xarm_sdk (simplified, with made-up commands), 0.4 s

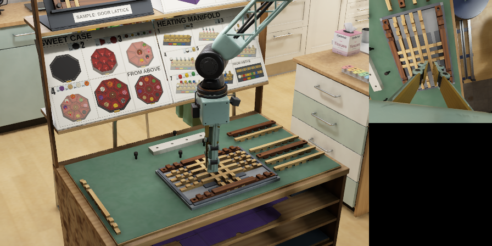R 576 541 91, 0 -1 -100, -94 35 0, 18. Base. Camera -620 1306 950, 78 -43 -45, -49 -87 0
arm.set_servo_cartesian([575.5, 541.3, 91.3, -179.9, -0.8, -110.5])
arm.set_gripper_position(86)
base.move(0.0, 0.0, 0.0)

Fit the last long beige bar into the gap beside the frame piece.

arm.set_servo_cartesian([577.6, 630.6, 90.9, -180.1, 0.4, -127.8])
base.move(0.0, -0.1, 0.0)
